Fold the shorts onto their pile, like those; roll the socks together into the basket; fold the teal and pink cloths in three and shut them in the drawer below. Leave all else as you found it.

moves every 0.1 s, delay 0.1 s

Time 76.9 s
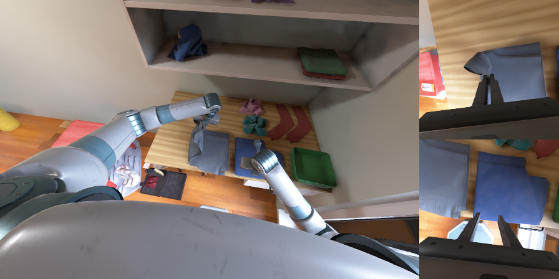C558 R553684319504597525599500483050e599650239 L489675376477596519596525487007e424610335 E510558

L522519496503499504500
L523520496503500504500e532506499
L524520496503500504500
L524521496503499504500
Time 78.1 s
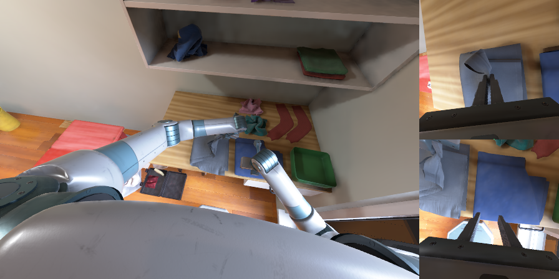C558 R553684319504597525599500483050e598650239 L511696373463589525591540493007e457618329 E510558

L500499499
hold
hold
hold
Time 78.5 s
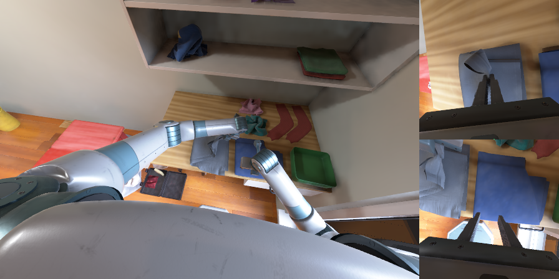C558 R553684319504597525599500483050e599650239 L512697373463589526591540492007e458618329 E510558

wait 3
L502500499502499501500
L505501498503499502500
L510503498504499502500
L512503498504499503500
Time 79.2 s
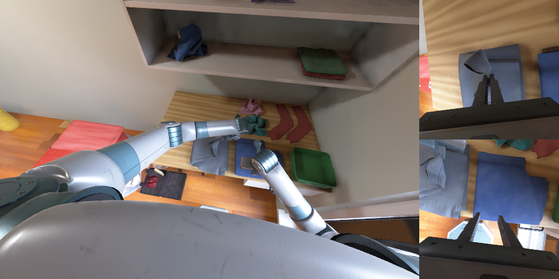C558 R553684319504597525599500483050e599650239 L513697373462588528591541494007e459618329 E510558

L514504497505499503500
L514505497505499503500
L515505496505499503500
L515505497505498502500
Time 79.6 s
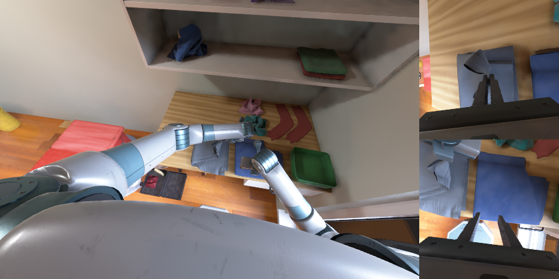C558 R553684319504597525599500483050e599650239 L518699373458585532589545498007e469619326 E510558

L514505496505499502500
L513505497504499503500
L511504497504499503500
L510502498504499503500
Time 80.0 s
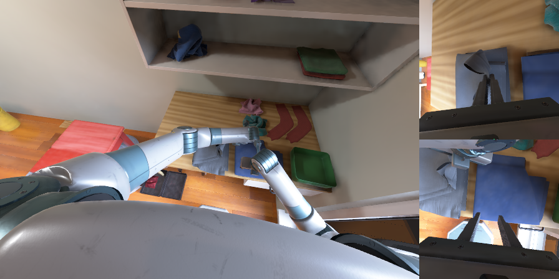C558 R553684319504597525599500483050e599650239 L523701372455582535588548501007e475619323 E510558

hold
hold
L499499499501500500500
hold
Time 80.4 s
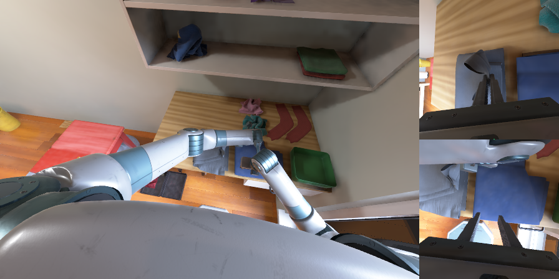C558 R553684319504597525599500483050e598650239 L525702372453580537587550503007e481619320 E510558

hold
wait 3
L498499500
hold
hold
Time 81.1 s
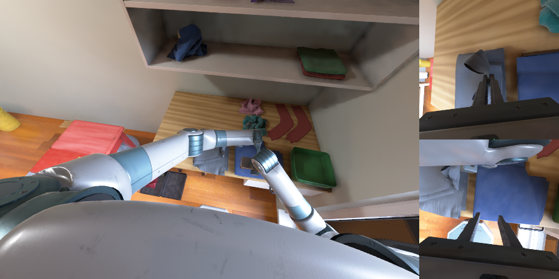C558 R553684319504597525599500483050e598650239 L525702372453580537587550503007e481619320 E510558

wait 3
L500498499500500500523
hold
L502497499
L503498498500500500510
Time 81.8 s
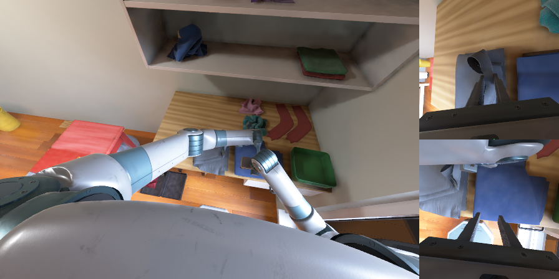C558 R553684319504597525599500483050e599650239 L525702372453580537587550503030e481619320 E510558

L507497497
L510496497
L514495496
L516494496
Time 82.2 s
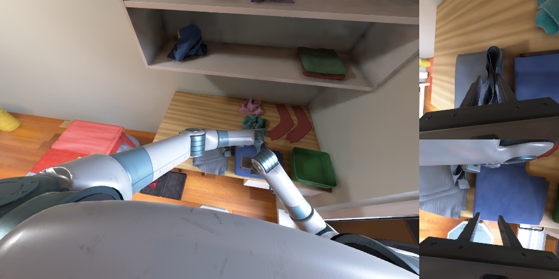C558 R553684319504597525599500483050e599650239 L527701371453580537587550503040e483618319 E510558

L514493496e517491497
L512492497500500499500
L507490498499500497500
L504489499497501494500
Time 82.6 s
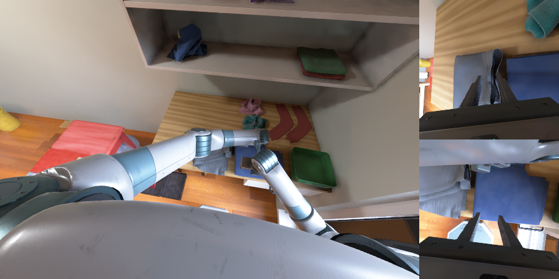C558 R553684319504597525599500483050e598650239 L533699370453580537587549503040e489615319 E510558

L501485500496502492500
L500482501496503491500
L501479500496503491500
L502478500496503491500
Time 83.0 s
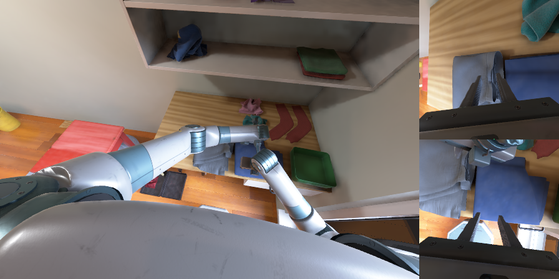C558 R553684319504597525599500483050e598650239 L534695370460585535591542500040e482615323 E510558

L503478500495503491500
L502479501496503491500
L502481500495503492500
L501485500496502492500
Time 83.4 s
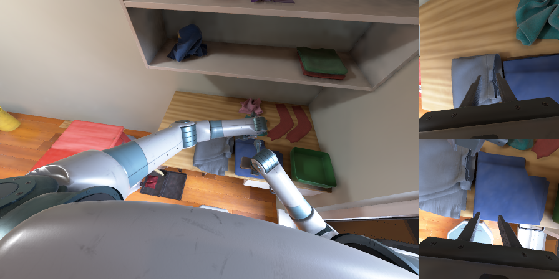C558 R553684319504597525599500483050e598650239 L535688371471590532595532494040e473615328 E510558

L501490500
L500495500499501497500
hold
hold
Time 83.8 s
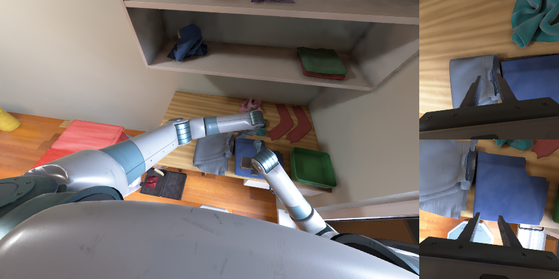C558 R553684319504597525599500483050e599650239 L536684371479593529596525491040e469614329 E510558

hold
hold
Re505498504
Re517492511
R499499500e528485519
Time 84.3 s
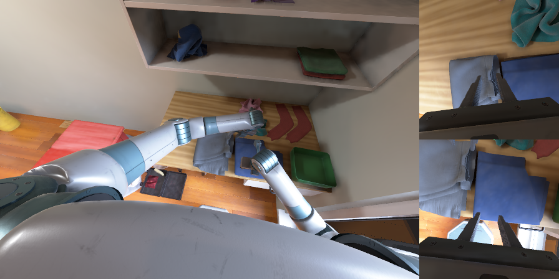C558 R553684319504597526599500483050e600649240 L536684371479593529596525491040e468614330 E510558

Re534480524
Re534478526
Re533477526
Re531476527
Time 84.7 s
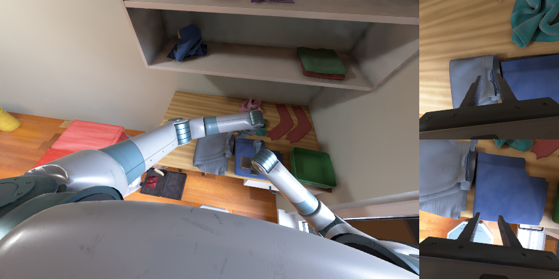C558 R553684319505596526599500483050e609644246 L536684371479593529596525491040e468614329 E510558

Re529475527
Re526474528
Re524473528
Re522473528
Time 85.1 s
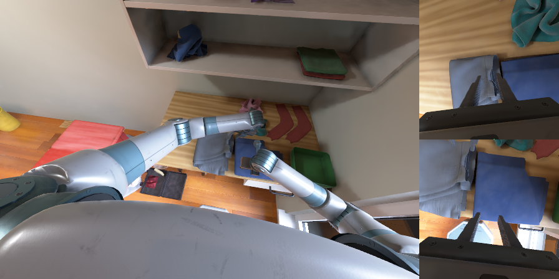C558 R553684319505596526599500483050e619635256 L536684371479593529596525491040e468614329 E510558

Re520473528
Re519472528
Re517471529
Re516468531
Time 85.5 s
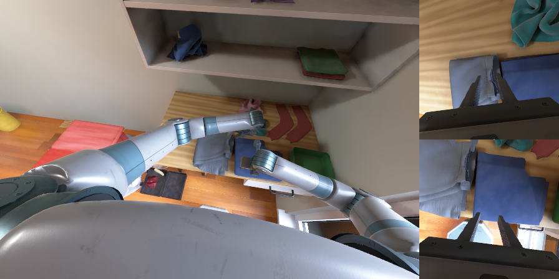C558 R553684319505596526599500483050e625627265 L536684371479593529596525491040e468614329 E510558

Re515466533
R499499499500500501512e511468530 L499499499500500500522
R493500501499500500500e501479528 L495500500499500499500
R483501505e487492527 L488501503497500497500
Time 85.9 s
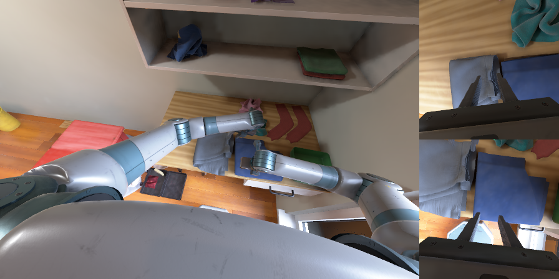C558 R552684319504596526599500483063e630616275 L536684371479593529596525491057e468614329 E510558

R470503509498500499500e472506528 L479503507496501495500
R461504513498500498500e463508533 L473505509495501494500e466501508
R455506516498501498500e456509535 L469506512495501493500
R451506518498501498500e451510534 L467507513495501494500
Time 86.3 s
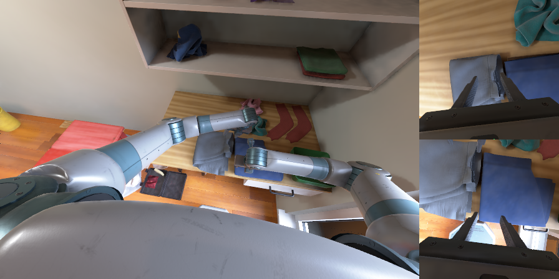C558 R544685321505597524599499483062e622615285 L530685373483595526597520489062e460615331 E510558

R448507519e447511531 L465508514495501494500
R445507519498500499500 L463508514495501494500
R443507520498500499500 L460507515495501494500
R441507521498500498500 L459508515495501494500
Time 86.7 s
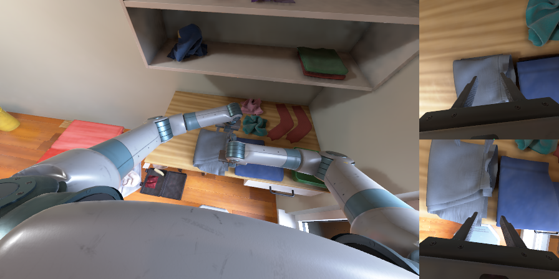C558 R527688328507597522598497482062e605619296 L519688378491598520598512487062e447615332 E510558

R441508521e436505523 L459508516495501494500
R441508522499500498500 L460508515495501494500
R444507521499500499500 L461507515495501494500
R446506520499500499500 L463507514495501494500
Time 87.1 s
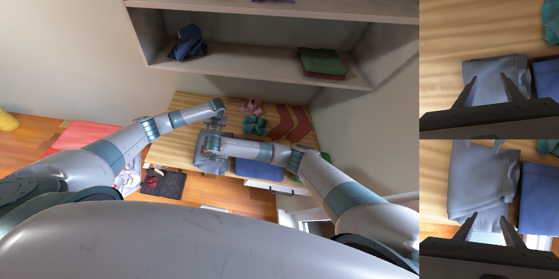C558 R508691336510598519598493482062e583622304 L505691383498599514599504485062e433616332 E510558

R450506518499500499500 L466506513495501494500
R453506517499501499500e445494509 L469506512496501495500
R459505515499501499500 L472505510496501495500
R464504513499500499500 L477504509496501494500
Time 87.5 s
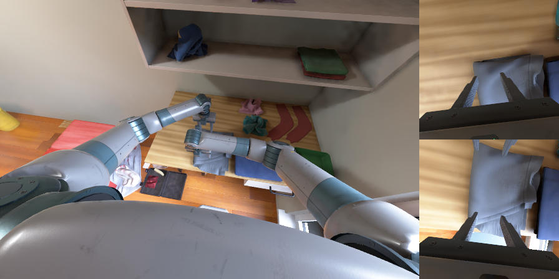C558 R489694342512598517598491482062e563621307 L493694388505600508599496484062e423615330 E510558

R475502508499500500500 L483502506496501495500
R486500504 L492501503
hold
R501499499
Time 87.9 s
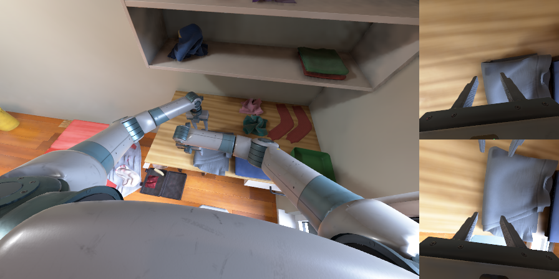C558 R479695346513598515598490481062e551619308 L487695391512599503598489483062e419614330 E510558

hold
hold
hold
hold
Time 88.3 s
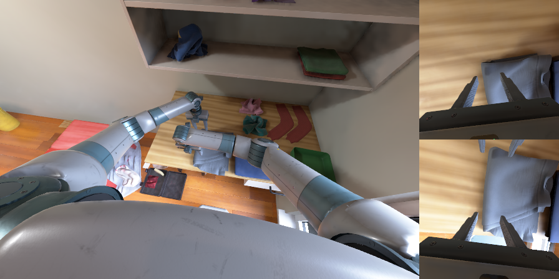C558 R479695346513598515598490481062e550619308 L486695391512599503598489483062e419614330 E510558

L501499498
L502499498
hold
hold
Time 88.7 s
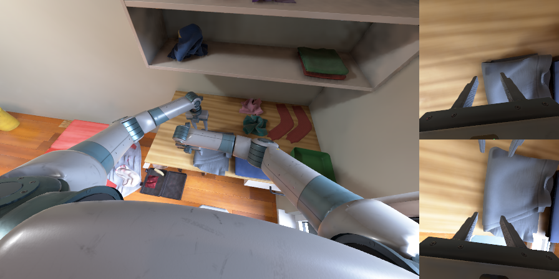C558 R479695346513598515598490481062e550619308 L486695391512599503598489483062e419614330 E510558

hold
R501503499 L500502498
R500507498 L501506498
R501511498 L501510498
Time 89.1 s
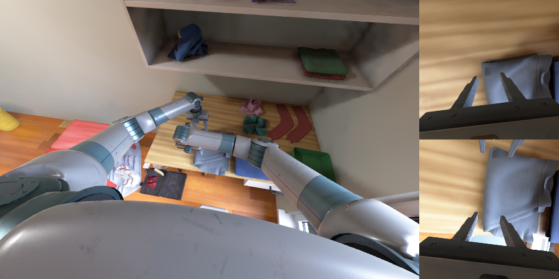C558 R479696346513598515598490481062e550619308 L486696391512599503598489483062e419614330 E510558

R500513498 L501513498
R501514498 L501515497500500501500e508502500
R501516498 L501516496
R501515498 L501515497
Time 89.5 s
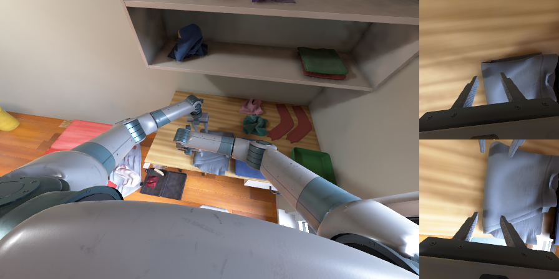C558 R479701346513598515598490481062e549621307 L486701391511599503598490483062e420616329 E510558

R501515498500500499500 L501514497
R500513498 L501513497
R500511498 L501511498
R501507498
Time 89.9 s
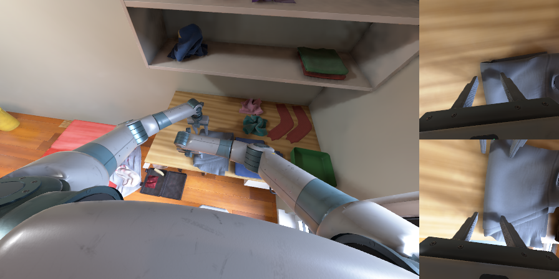C558 R479706346514598515598489481062e547623305 L487706390511599503598490483062e422617328 E510558

L501502499
hold
hold
hold
hold
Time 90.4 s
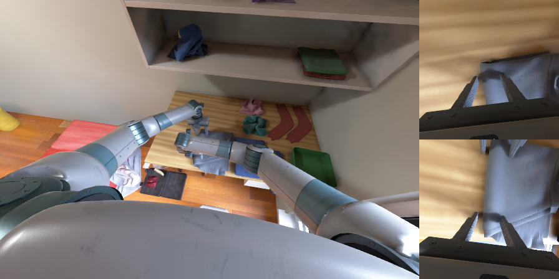C558 R479708345514598515598489481062e547623304 L487708390511599503598490483062e423618328 E510558

hold
hold
L501498499
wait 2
L501500498
R501501499 L501501498
R501502499 L501503498
R501503499 L501504499
R501503499 L501504499
